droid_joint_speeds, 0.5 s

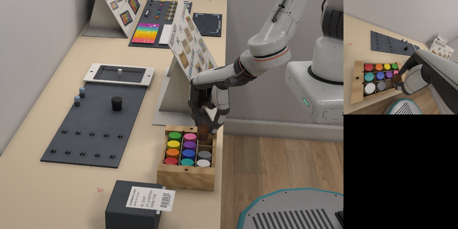R joints -47 23 108 -67 75 105, 525 278 113, 6 -3 -100, 63 -78 6, 14, tips 21 41 177, 22 89 178, 9 64 89, -14 61 79, -31 60 72. Torso joints 523. Base. Camera 801 1549 859, -13 -86 -49, -99 13 2

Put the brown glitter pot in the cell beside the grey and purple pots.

[-0.02, 0.01, 0.02, 0.01, -0.02, 0.05, 1.00, 0.000, 0.000, 0.000, 0.000, 0.000, 0.000, 0.000, 0.000, 0.000, 0.000, 0.000, 0.000, 0.000, 0.000, 0.000, 0.000, 0.000, 0.000, 0.000]
